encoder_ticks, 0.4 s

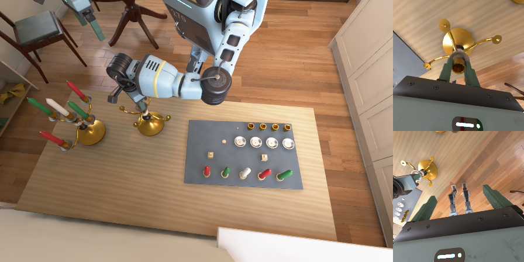R joints 126 21 -71 85 -79 114 -111, 489 -93 405, 0 0 -100, 0 -100 0, 110. L joints 106 29 -80 92 83 -96 58, 529 131 187, 2 0 -100, -8 -100 0, 28. Torso joints 441. Base. Camera 659 614 837, -29 -31 -91, -69 72 -3
3479,2282,1244,3017,1153,3349,788,110,3249,2377,1134,3094,2994,955,2704,28,441,0,0,2048

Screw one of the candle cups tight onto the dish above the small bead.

3479,2282,1244,3017,1153,3349,788,110,3250,2374,1132,3091,2995,953,2429,19,441,0,0,2048
